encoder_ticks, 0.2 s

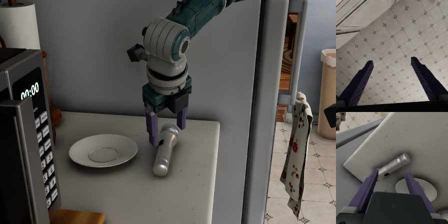R joints 31 62 -54 86 52 -92 -70, 244 -431 99, -26 -34 -90, 96 -2 -27, 57. L joints 42 10 -75 101 -136 101 6, 242 -1 114, 0 0 -100, -96 -27 0, 80. Torso joints 805. Camera 664 146 452, -54 -74 -40, -81 59 0
2403,2750,1436,3026,2644,997,1254,57,2530,2157,1191,3195,501,3195,2118,80,805

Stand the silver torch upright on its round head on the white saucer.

2394,2728,1455,3003,2612,980,1429,57,2530,2157,1191,3195,501,3195,2118,80,805
